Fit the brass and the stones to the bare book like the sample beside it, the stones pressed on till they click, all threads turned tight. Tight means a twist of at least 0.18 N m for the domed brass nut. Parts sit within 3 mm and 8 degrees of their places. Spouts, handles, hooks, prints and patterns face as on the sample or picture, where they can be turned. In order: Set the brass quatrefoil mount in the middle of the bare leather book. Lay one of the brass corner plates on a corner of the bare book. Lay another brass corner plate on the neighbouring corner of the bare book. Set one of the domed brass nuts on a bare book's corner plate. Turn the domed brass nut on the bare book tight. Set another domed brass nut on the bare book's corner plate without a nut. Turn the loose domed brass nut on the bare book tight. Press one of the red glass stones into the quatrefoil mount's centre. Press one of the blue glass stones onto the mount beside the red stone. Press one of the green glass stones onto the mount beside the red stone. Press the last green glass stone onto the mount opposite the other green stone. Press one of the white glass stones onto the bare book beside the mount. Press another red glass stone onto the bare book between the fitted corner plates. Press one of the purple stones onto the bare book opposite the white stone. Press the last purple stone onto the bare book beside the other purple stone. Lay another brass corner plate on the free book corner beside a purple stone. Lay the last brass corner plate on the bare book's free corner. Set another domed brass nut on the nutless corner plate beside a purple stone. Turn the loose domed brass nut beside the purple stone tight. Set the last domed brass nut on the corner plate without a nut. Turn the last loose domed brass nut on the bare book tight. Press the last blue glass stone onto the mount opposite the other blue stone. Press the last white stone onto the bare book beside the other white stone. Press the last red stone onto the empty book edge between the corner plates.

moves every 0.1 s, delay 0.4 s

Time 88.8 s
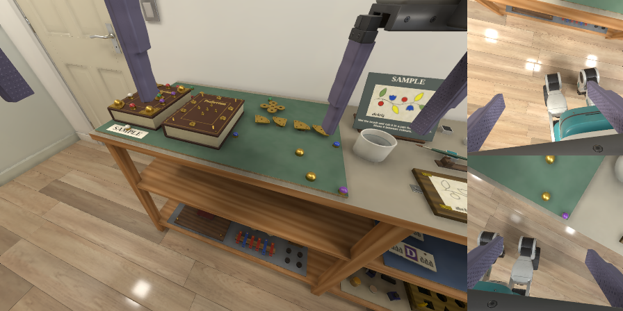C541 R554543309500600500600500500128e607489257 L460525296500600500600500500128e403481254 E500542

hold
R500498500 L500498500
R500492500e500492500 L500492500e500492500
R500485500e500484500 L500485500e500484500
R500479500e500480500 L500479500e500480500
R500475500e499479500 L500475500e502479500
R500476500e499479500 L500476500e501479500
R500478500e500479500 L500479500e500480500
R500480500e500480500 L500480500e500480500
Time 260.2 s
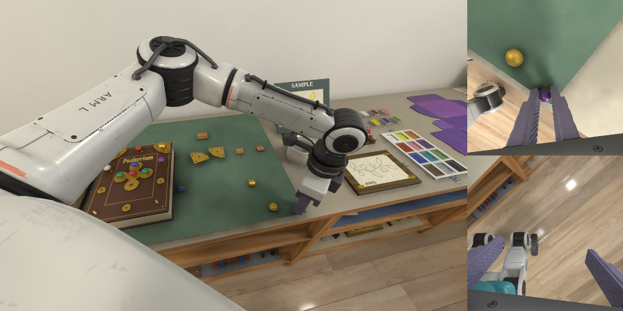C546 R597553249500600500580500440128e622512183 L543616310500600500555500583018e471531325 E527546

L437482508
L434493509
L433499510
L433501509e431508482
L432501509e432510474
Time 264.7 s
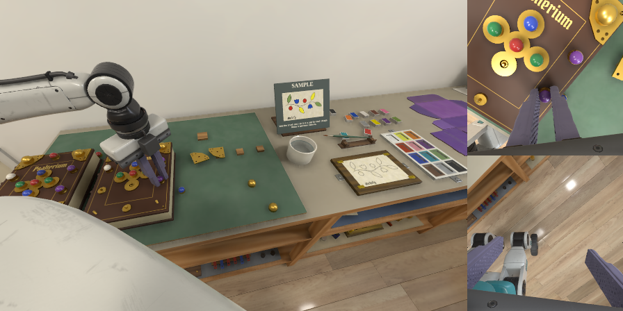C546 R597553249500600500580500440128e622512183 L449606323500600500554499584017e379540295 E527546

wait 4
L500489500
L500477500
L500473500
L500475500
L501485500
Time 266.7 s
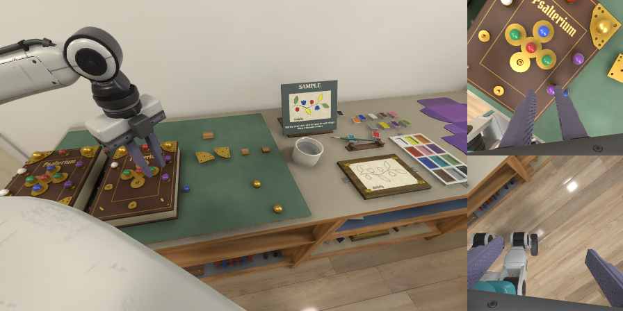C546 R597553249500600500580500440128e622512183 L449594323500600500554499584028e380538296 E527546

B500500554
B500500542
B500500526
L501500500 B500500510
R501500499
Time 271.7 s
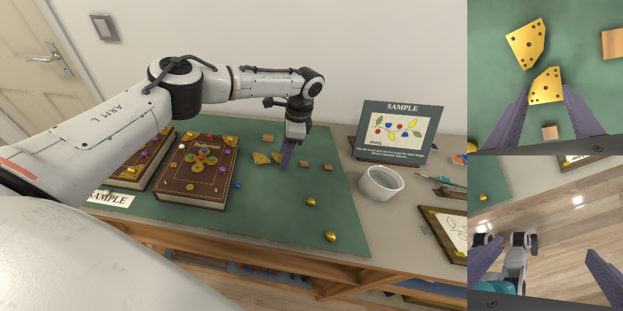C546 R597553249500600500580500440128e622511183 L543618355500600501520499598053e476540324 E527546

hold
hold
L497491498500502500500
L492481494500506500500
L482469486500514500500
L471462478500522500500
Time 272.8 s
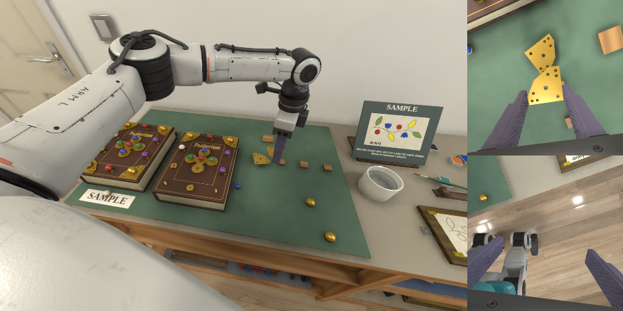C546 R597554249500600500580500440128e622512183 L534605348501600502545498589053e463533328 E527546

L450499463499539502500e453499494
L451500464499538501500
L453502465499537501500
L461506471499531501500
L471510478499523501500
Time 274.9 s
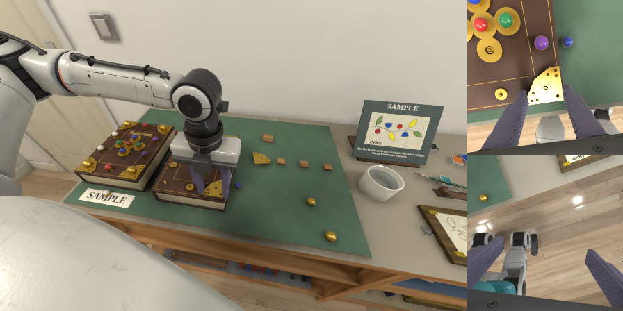C546 R597553249500600500580500440128e622512183 L487605313501600500598500482053e413532323 E527546

L500500500
hold
hold
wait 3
L500500500500500500510
hold
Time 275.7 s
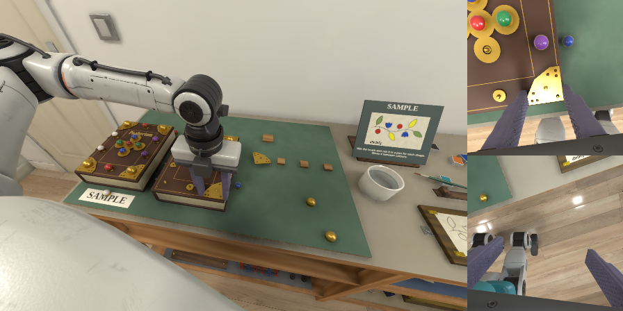C546 R597553249500600500580500440128e622512183 L487607313500600501598500482053e413533323 E527546

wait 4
L506491507500506500500
L513482517500514500500
L523478530500525500500
L531478541500535500503
L536486548500541501500
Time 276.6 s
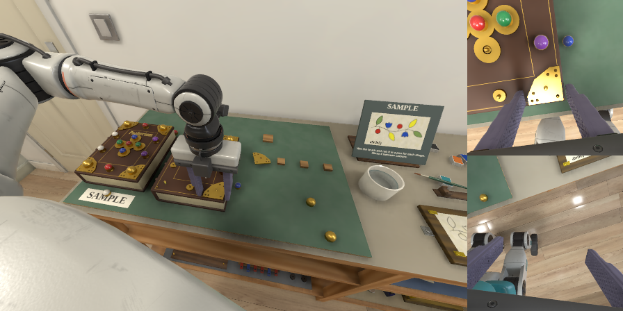C546 R597553249500600500580500440128e622512183 L487606313500600500598500481063e414532324 E527546

L539496551500543500500e542499510
L539504552500544500500e545502508
L538510550501543500500e544507505
L532524543502536499500e541514504
L524535534502528499500
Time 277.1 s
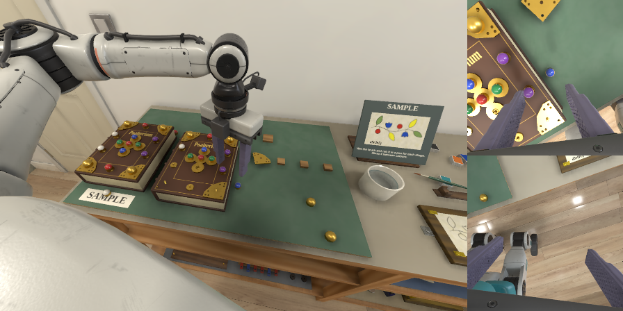C546 R597553249500600500580500440128e622512183 L501596331500600500576500435063e426530327 E527546

L514534520502517499500
L506526508502507500500
L501514503
L500505501
hold
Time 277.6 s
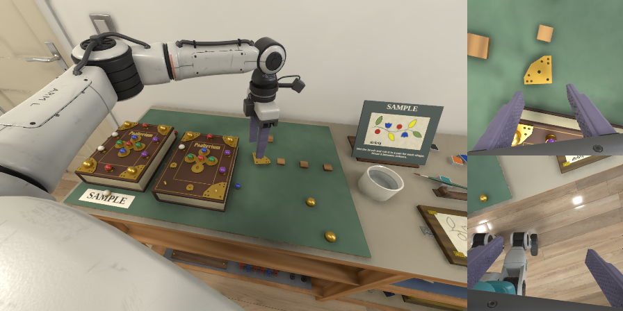C546 R597553249500600500580500440128e622512183 L520608356500600499512499401066e450538330 E527546

hold
L500505499500500499500
L500510499
L499512500
L500511500
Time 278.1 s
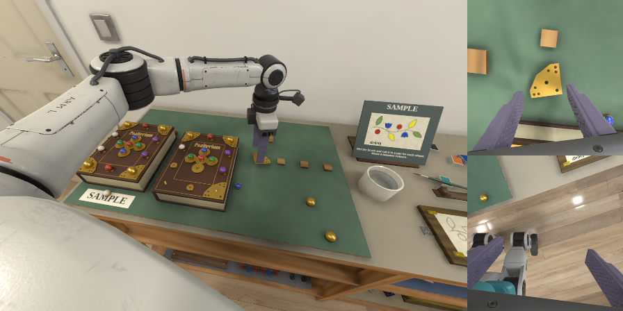C546 R597553249500600500580500440128e622512183 L521613357500600500509500400066e451540330 E527546

L500509500
L500506500
L500503500
hold
hold
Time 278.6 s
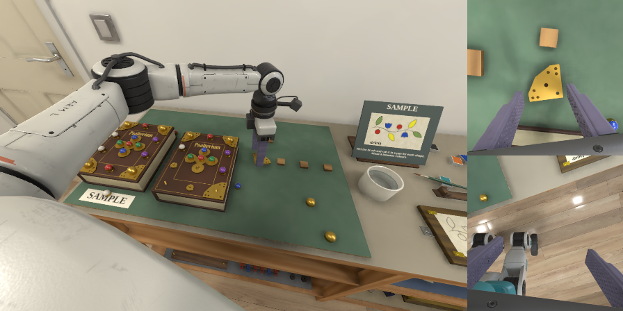C546 R597553249500600500580500440128e622512183 L520618357500600500509500400066e450542330 E527546

L500500500500500500460
L500500500500500500460
L500500500500500500460
L500500500500500500460
L500500500500500500490
L500500500500500500490
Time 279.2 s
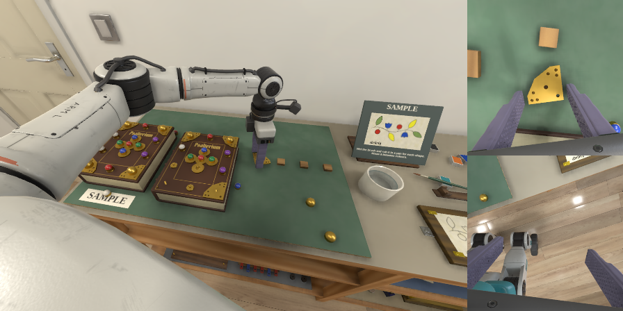C546 R597553249500600500580500440128e622512183 L520619357500600500509500400063e450543330 E527546

L500500500500500500490
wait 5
L498489499500501500500
L495477498
L483464492500502500500e478480500
L468458485499503500500e464477499
L455461479499504500500e450480495
L447470475499506500500
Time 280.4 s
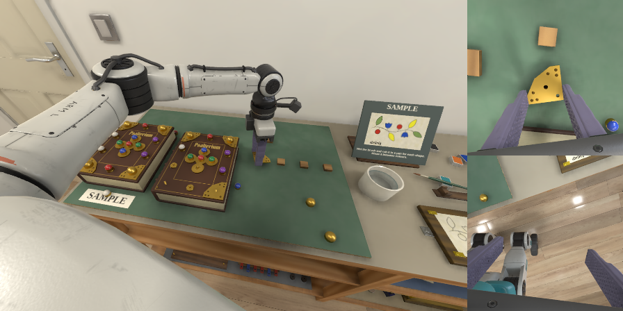C546 R597553249500600500580500440128e622512183 L519614356500600500508500400053e449541330 E527546

L442484472499506501500
L439494472499506501500
L438500471499507501500
L437501470499507501500
L437500470499506501500
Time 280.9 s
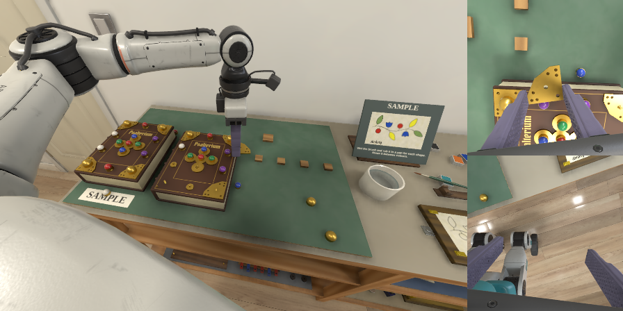C546 R597552249500600500580500440128e622512183 L495596345501600501500501400053e421532326 E527546

L439501472499506501500
L448504475499506501500
L459509480499505501500
L476513488
L490515495
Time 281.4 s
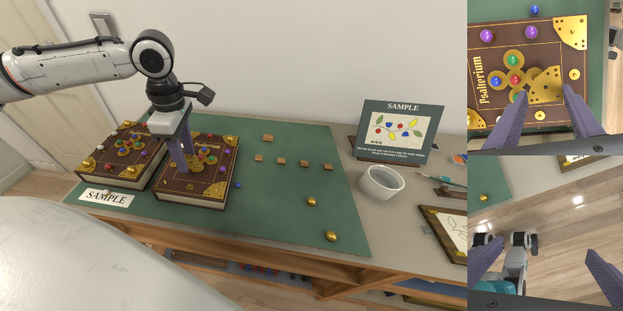C546 R597552249500600500580500440128e622512183 L462596329501600501488501401053e389537307 E527546

L497510499
L499504500
hold
hold
hold
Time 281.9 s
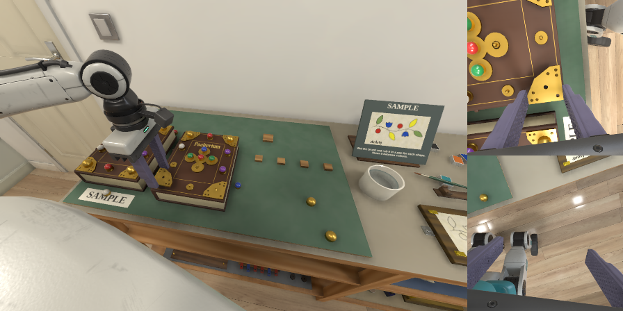C546 R597552249500600500580500440128e622512183 L450602323500600500483500401053e380540296 E527546

L501501499
L501502499
L500504499
L500505500
L500505500
L500504500
L500504500
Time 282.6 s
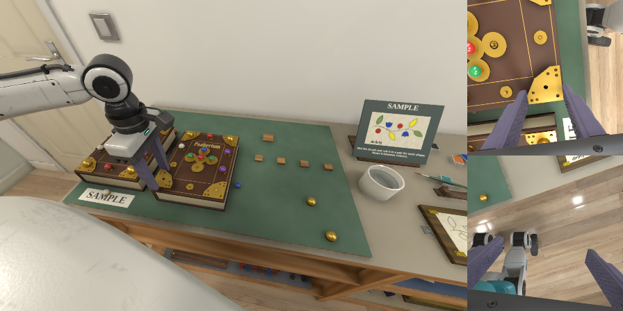C546 R597552249500600500580500440128e622512183 L450603323500600500483500401053e380540296 E527546

L500504500
L500503500
hold
hold
hold
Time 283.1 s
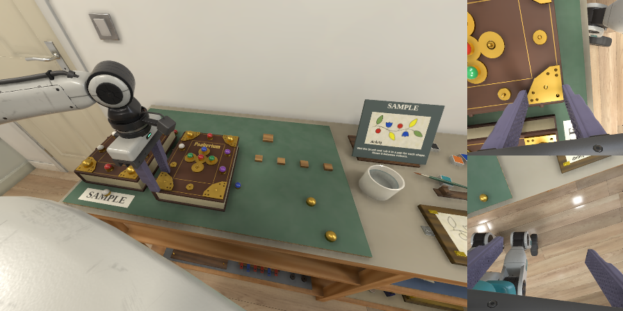C546 R597552249500600500580500440128e622512183 L450606323500600500483500401053e380541296 E527546

L500500500500500500510
hold
hold
hold
hold
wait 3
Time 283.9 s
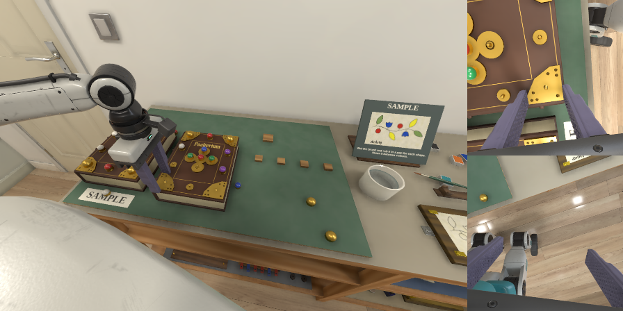C546 R597552249500600500580500440128e622512183 L450606323500600500483500401063e380541296 E527546

L508492499500496500500
L519484498500492500500
L535478498500486500500e526487531
L548477497500480500500e539481541
L557485496500476500500
L561495495500474500476
L562500495500473500500
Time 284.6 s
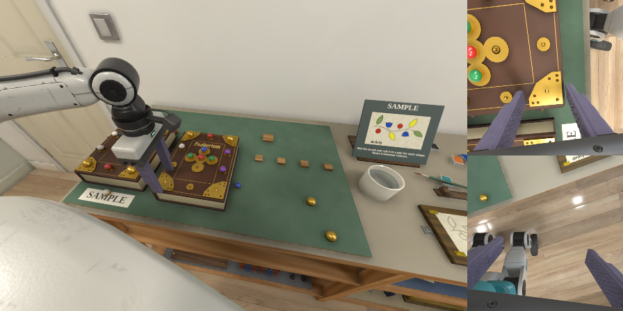C546 R597552249500600500580500440128e622511183 L456602322501600500492500400063e386538303 E527546

L561501495500473499500e561490528
L562500496500474499500e560489521
L562500496500474499500e561491515
L562500496500473499500e562493509
L562500496500473499500
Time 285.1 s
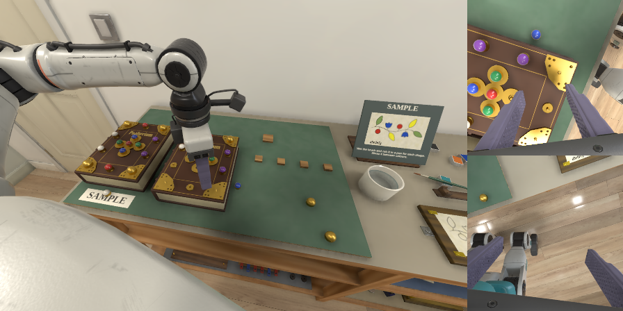C546 R597553249500600500580500440128e622512183 L488597320499600500538501408063e417531325 E527546

L562500496500473499500
L562501496501474499500
L562505496501474498500
L559511496501475498500e554503485
L549524498500479499500
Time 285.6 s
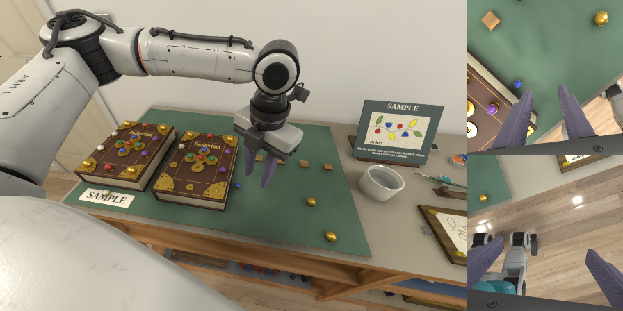C546 R597553249500600500580500440128e622512183 L522597318498600500578501438039e452527329 E527546

L536534499500484499500
L520533500501491499500
L508524502501496499500
L502512502
hold
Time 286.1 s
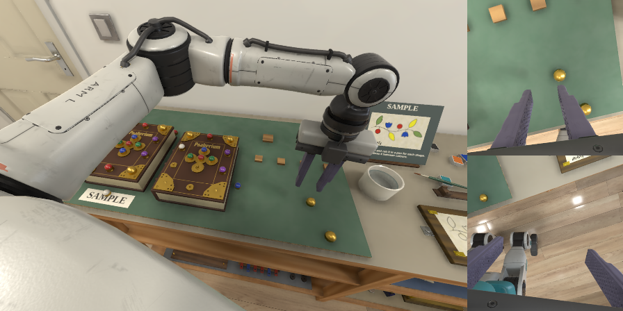C546 R597553249500600500580500440128e622512183 L552604315498600499597501477039e480532322 E527546

hold
hold
hold
L500507500500500499500
L500513499
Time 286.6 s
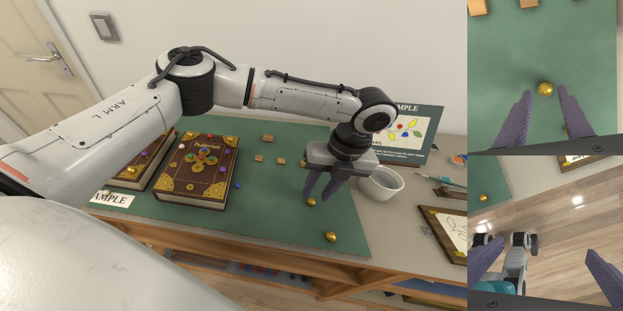C546 R597553249500600500580500440128e622512183 L556613315499600500599501483039e482536321 E527546

L500516499
L500515499
L500512500
L500508500
L500504500
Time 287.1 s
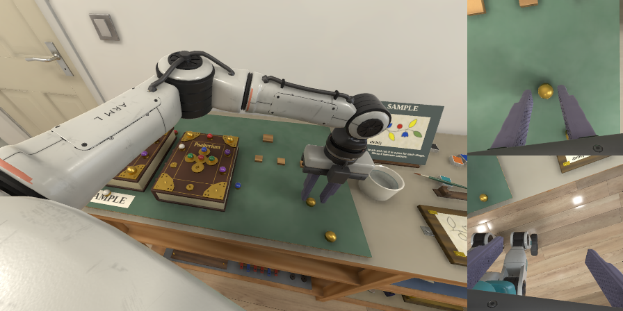C546 R597553249500600500580500440128e622512183 L556617315500600500599500483039e481538321 E527546

hold
hold
L500500500500500499461
hold
hold
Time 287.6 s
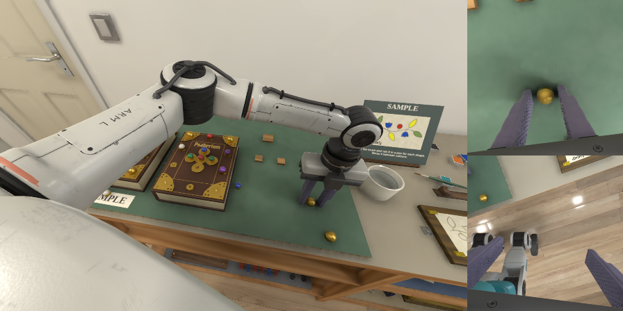C546 R597553249500600500580500440128e622512183 L556621315500600500599500483039e482541321 E527546

hold
hold
hold
hold
hold
hold
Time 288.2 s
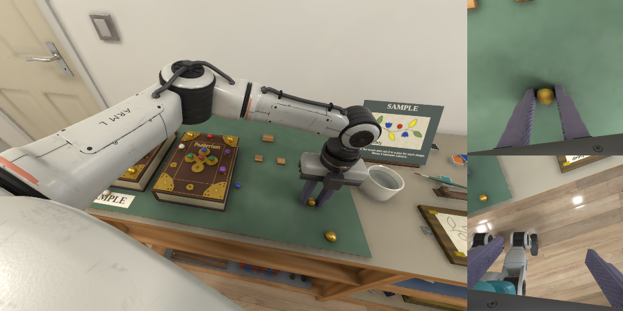C546 R597553249500600500580500440128e622512183 L556621315501600500599499483025e481541321 E527546

hold
L491490501500496501500e493489503
L479478501500491501500
L465467501500485500500
L454462500500480500500
L446463501499476501500
L443468501499474501500e446478508
L439480501499473501500e441484505
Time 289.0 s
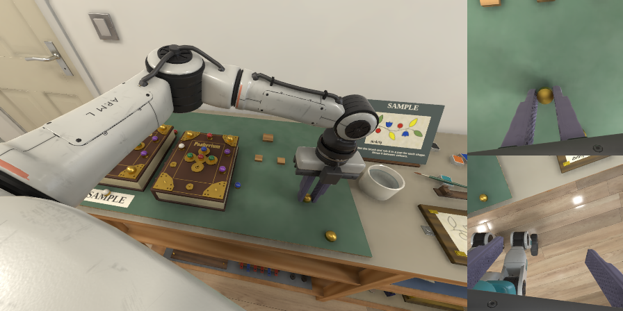C546 R597552249500600500580500440128e622512183 L547612315501600501600499496025e473533325 E527546

L435491501499471501500e438492501
L433498501499470502500e436498496
L435500501499471502500e437502491
L445502501499476501500e446505488
L457504500499481501500e458503487
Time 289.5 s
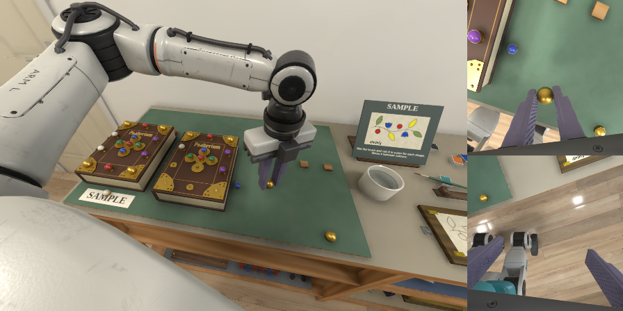C546 R597553249500600500580500440128e622512183 L515599316501600501590498544025e441525329 E527546

L474507501500488501500e477505492
L489508501
L497506500500499501500
hold
hold
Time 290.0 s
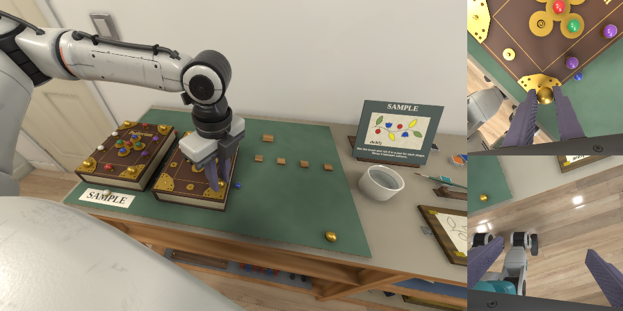C546 R597553249500600500580500440128e622512183 L490600316501600500566500575025e416526324 E527546

hold
L500502500
L500505499
L500506499
L500505500
L500505500
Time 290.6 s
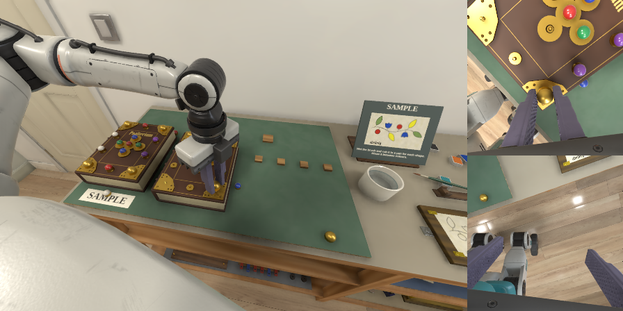C546 R597553249500600500580500440128e622512183 L488602316500600500564500577025e414528323 E527546

L500505500
hold
hold
L500500500500523500500
L500499500500547500500
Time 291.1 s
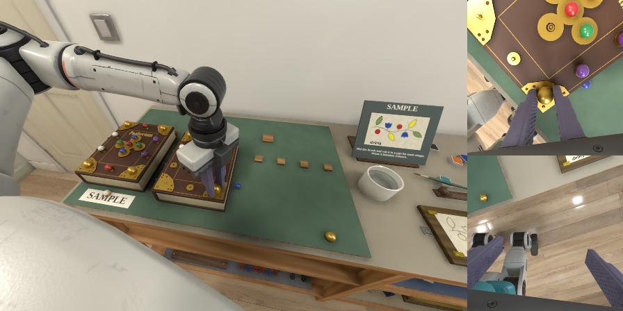C546 R597553249500600500580500440128e622512183 L488605316500600500564500577025e414529323 E527546

L500499500500555500500e500501500
L500499500500555500500
L500499500500555500500
L500499500500555500500e501501500
L500499500500555500500
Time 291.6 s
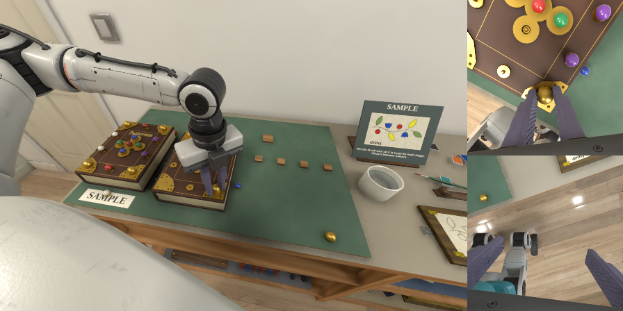C546 R597553249500600500580500440128e622512183 L488605316500600500595500531025e414530323 E527546

L500499500500555500500
L500499500500555500500e502501500
L500499500500555500500
L500499500500555500500
L500499500500555500500e501500500
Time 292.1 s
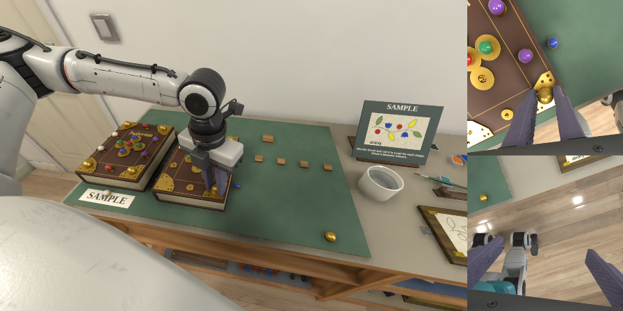C546 R597553249500600500580500440128e622512183 L488605316500600500574500433025e414531324 E527546

L500499500500555500500
L500499501500555500500
L500499501500555500500e500501500
L500499501500555500500
L500499501500555500500
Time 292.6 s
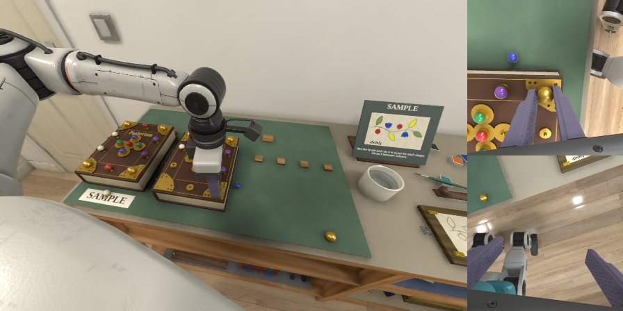C546 R597553249500600500580500440128e622512183 L488605316500600500479500402025e414532324 E527546

L500499501500555500500e499499500
L500499501501556500500
L500499501501556500500
L500499501500555500500
L500499501500555500500e499500500
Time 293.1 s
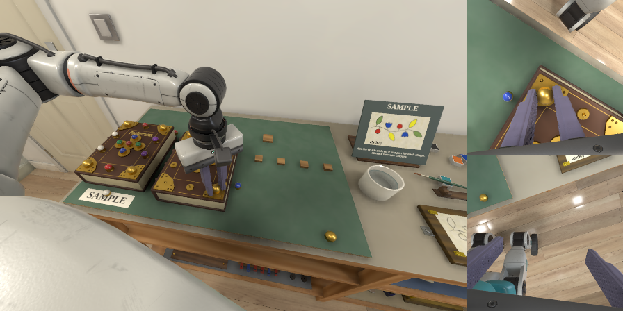C546 R597553249500600500580500440128e622512183 L488605315500600499405500469025e414533324 E527546

L500499501500555499500
L500499501500555499500
L500499501500555500500e500500500
L500499501500552500510
L500499501500532500500
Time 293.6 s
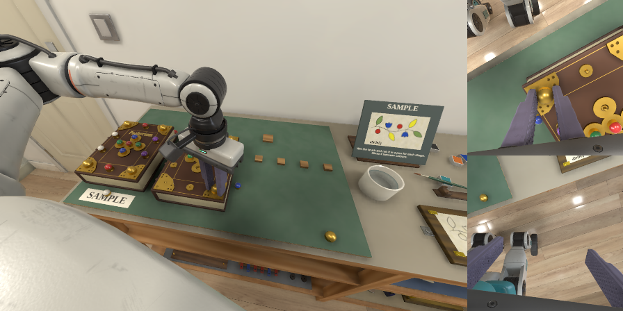C546 R597553249500600500580500440128e622512183 L488605316500600500426500568025e414534324 E527546

L500499501500511500500
hold
L500500500500496500500
L500500499500476500500
L500500499500455500500e500498500
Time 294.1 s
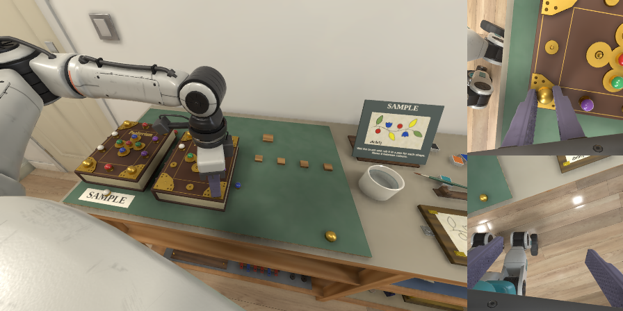C546 R597553249500600500580500440128e622512183 L488605316500600500488500599035e414534324 E527546

L500501500500446500500
L500501500500445500500e500496499
L500500500500445500500
L500499500500445500500
L500500499500444500500
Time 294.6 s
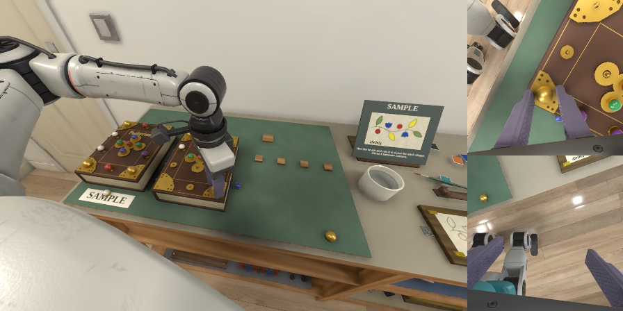C546 R597553249500600500580500440128e622512183 L488605316500600500437500578035e414534324 E527546

L500501499500444500500e501496500
L501500500500445500500
L500500500500445501500
L499500500500444501500
L500500500500444500500e500498500
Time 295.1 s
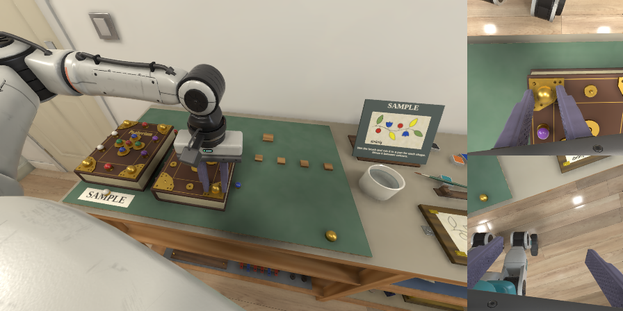C546 R597552249500600500580500440128e622512183 L488604316500600500400500494035e414533324 E527546

L500500500500445500500
L500500500500445500500
L500500500500444500500e500496499
L500500500500444500500
L500499500500445500500
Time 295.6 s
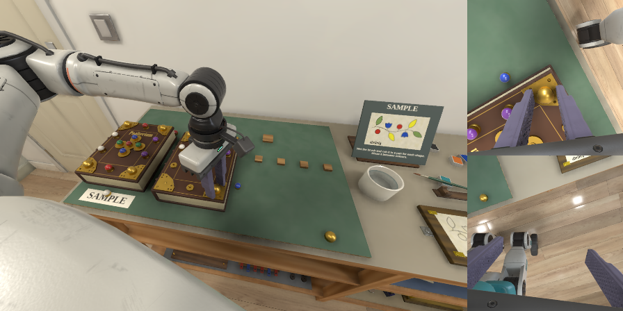C546 R597553249500600500580500440128e622512183 L488605316500600500466500406035e414532324 E527546

L500500500500445500500
L500500500500444500500e501497500
L500500500500444500500
L500500500500445500500
L500500500500445500500e500498500
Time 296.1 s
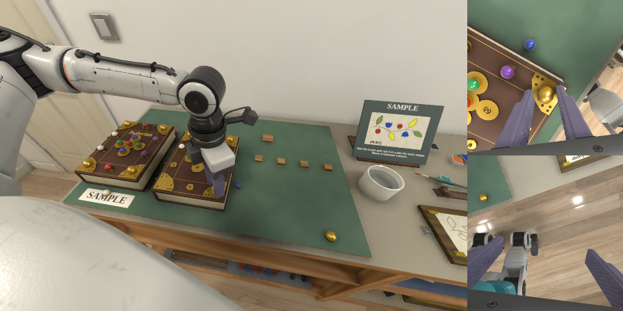C546 R597553249500600500580500440128e622512183 L488605316500600500565500424035e414531324 E527546

L500500500500444500500
L500500500500444500500e500495499
L500500500500445500500
L501500500500449500500
L500500500500468499500
